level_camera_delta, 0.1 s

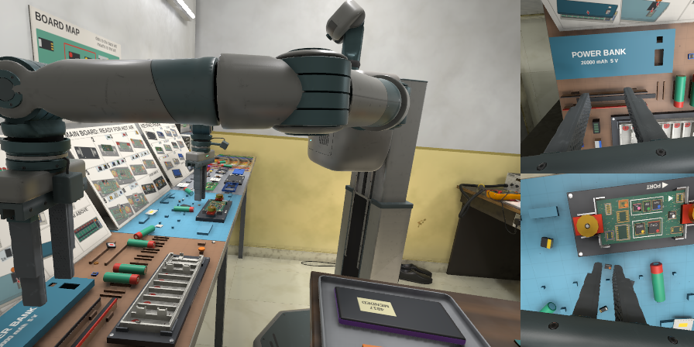R -196 318 995, 0 100 0, -30 0 -96, 17. L -277 256 360, 0 100 0, -4 0 100, 50. Base. Camera 352, 2 21 98, 100 -7 0

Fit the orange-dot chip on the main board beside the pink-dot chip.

R500507499501500500500 B500500500
